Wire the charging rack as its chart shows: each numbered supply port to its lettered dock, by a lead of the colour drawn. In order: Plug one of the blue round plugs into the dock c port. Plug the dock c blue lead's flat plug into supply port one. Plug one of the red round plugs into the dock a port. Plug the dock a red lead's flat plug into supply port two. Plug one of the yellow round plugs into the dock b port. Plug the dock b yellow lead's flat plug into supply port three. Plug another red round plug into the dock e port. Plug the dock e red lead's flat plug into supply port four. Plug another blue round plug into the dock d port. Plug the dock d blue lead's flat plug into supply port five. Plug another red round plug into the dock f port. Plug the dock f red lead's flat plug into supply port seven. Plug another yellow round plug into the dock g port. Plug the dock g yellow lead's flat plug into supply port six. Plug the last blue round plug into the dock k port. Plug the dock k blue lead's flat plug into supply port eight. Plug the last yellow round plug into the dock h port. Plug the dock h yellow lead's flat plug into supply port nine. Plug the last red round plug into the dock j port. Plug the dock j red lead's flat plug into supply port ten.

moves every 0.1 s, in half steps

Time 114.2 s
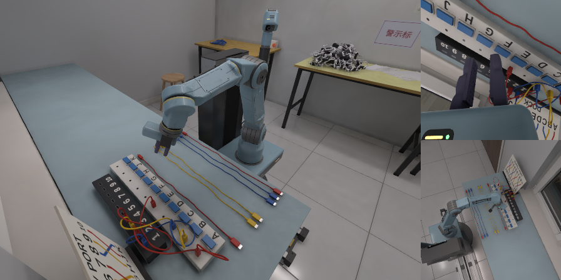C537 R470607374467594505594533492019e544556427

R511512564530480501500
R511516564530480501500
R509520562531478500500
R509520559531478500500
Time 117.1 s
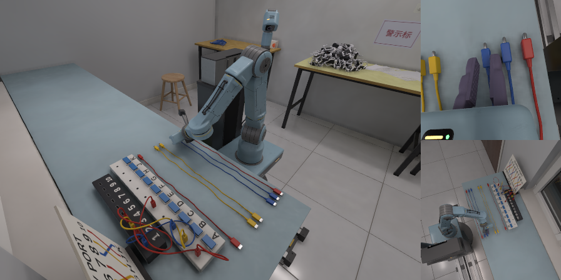C537 R470635436443561555570500572016e550550441

R494516506
R497512503500500500500
R499506501
R499504501
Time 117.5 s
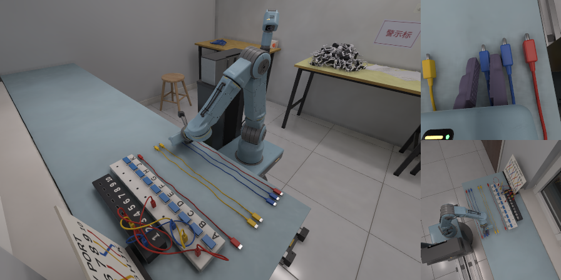C537 R469638437444562555570500571016e549551439

hold
hold
R499504501500500500492
R499504501500500500492
R499504501500500500492
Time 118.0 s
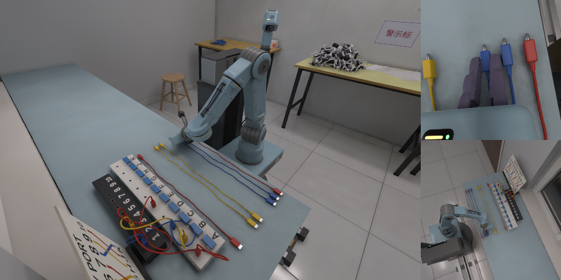C537 R469638437444561555570500571012e549551439

R499504501500500500494
R499504501500500500494
R499504501500500497494
R499500501
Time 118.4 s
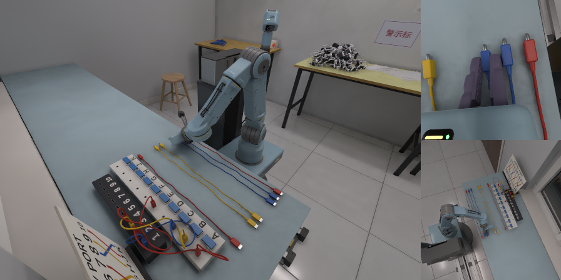C537 R469638437444562555570500571011e549551439

R496494504500500500500
R489482511499500499500
R476468521494500494500
R459460533487500487500
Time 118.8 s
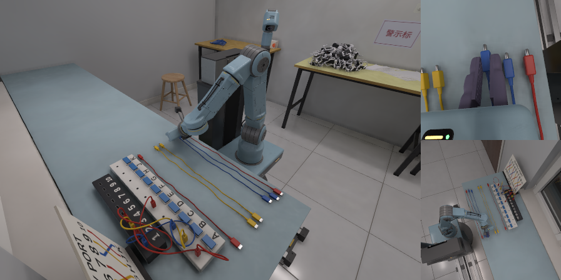C537 R465633440446565553570500571011e549550443

R444460543481500482500
R445462536476504482500
R458466512473508485500
R479468476473514490500
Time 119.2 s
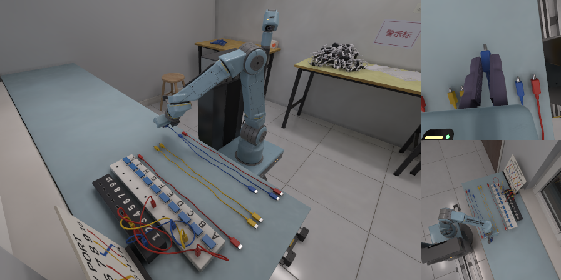C537 R455625445457580542573504568011e547549448

R499472441472520495500
R513474421472522497500
R516474415473524499500
R517474414473526499500
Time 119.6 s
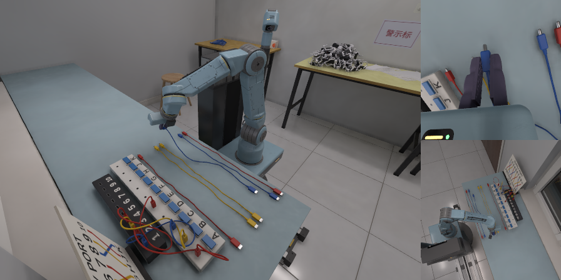C537 R457619428465589530584515552011e546550445

R516476415472526500500
R516476415472526500500
R516476415473526499500
R516474415470526499500
